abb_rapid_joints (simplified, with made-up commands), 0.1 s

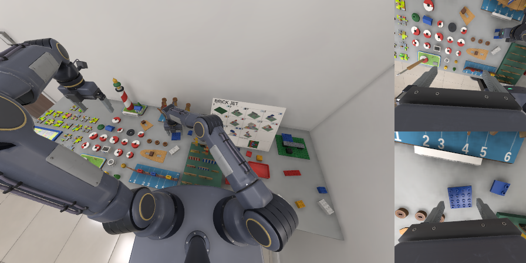R joints -33 94 5 35 -24 65 41, 539 187 41, 0 0 -100, 10 -100 0, 78. L joints 10 12 -16 77 -15 83 -24, 416 456 397, 0 0 -100, 0 -100 0, 110. Torso joints 564. Base. Camera 45 7 806, 56 3 -83, 6 -100 0
T_ROB_R: MoveAbsJ [-33.3,93.7,5.3,35.1,-24.2,64.7,40.9], v10, fine, tool0;
T_ROB_R: g_MoveTo 77.9;
T_ROB_L: MoveAbsJ [9.8,12.3,-15.8,76.9,-14.9,82.7,-24.3], v10, fine, tool0;
T_ROB_L: g_MoveTo 110.0;
Set_torso [564.0];
Set_base [0.0,0.0,0.0];

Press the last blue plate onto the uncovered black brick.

T_ROB_R: MoveAbsJ [-33.2,93.7,5.3,35.0,-24.2,64.7,40.8], v10, fine, tool0;
